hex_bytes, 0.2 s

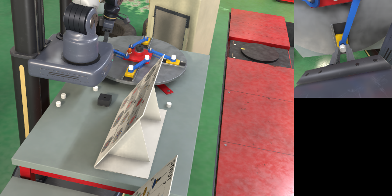R -117 904 1813, -14 99 0, -3 0 -100, 20. Base. Camera 1011, 5 56 83, 100 -9 0

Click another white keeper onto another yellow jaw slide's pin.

80D80182D800800800FFF800800800
